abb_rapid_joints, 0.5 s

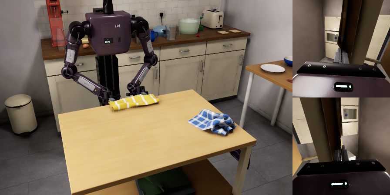R joints -6 20 -60 81 69 30 -61, 443 -101 821, 93 9 35, -35 0 94, 3. L joints -6 22 -59 82 69 30 -59, 443 114 821, 93 -8 35, 35 -1 -94, 2. Torso joints 700. Base. Camera 1828 -440 1597, -82 33 -47, 38 93 0
T_ROB_R: MoveAbsJ [-5.8,20.2,-60.3,81.3,69.2,29.7,-61.0], vmax, fine, tool0;
T_ROB_R: g_MoveTo 2.7;
T_ROB_L: MoveAbsJ [-6.3,21.6,-59.4,81.8,69.2,30.2,-59.3], vmax, fine, tool0;
T_ROB_L: g_MoveTo 2.0;
Set_torso [699.6];
Set_base [0.0,0.0,0.0];

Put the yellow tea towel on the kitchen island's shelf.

T_ROB_R: MoveAbsJ [-11.8,34.0,-64.7,112.2,65.5,9.6,-77.0], vmax, fine, tool0;
T_ROB_R: g_MoveTo 0.4;
T_ROB_L: MoveAbsJ [-12.5,35.8,-63.6,112.8,65.5,9.5,-75.5], vmax, fine, tool0;
T_ROB_L: g_MoveTo 1.8;
